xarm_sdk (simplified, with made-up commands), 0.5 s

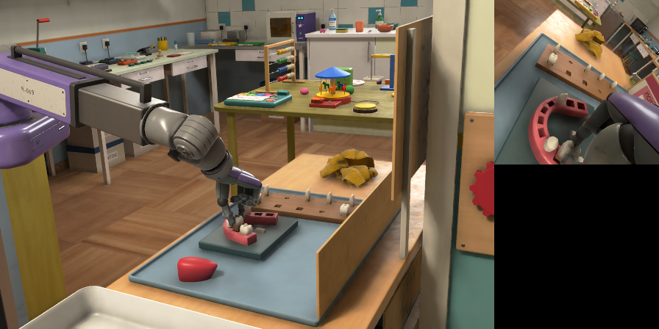R 654 -230 75, -1 0 -100, 63 77 0, 0, tips 15 32 122, 16 62 122, 7 33 70, -8 28 64, -17 31 57. Base. Camera 786 -1348 539, -9 95 -30, 100 8 -5
arm.set_servo_cartesian([653.8, -230.4, 74.5, -179.8, -0.2, 140.6])
arm.set_gripper_position(0)
arm.move_thumb(15.0, 32.4, 121.7)
arm.move_index(15.7, 62.1, 122.2)
arm.move_middle(6.9, 32.7, 70.3)
arm.move_ring(-7.8, 28.4, 64.4)
arm.move_little(-17.0, 31.0, 56.6)
base.move(0.0, 0.0, 0.0)

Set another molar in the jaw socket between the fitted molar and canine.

arm.set_servo_cartesian([653.9, -230.6, 65.4, -179.8, -0.2, 140.6])
arm.set_gripper_position(1)
arm.move_thumb(17.1, 48.5, 115.7)
arm.move_index(17.3, 50.3, 119.3)
arm.move_middle(6.9, 32.8, 70.3)
arm.move_ring(-8.0, 28.4, 63.0)
arm.move_little(-16.5, 31.0, 57.3)
base.move(0.1, -0.1, 0.0)
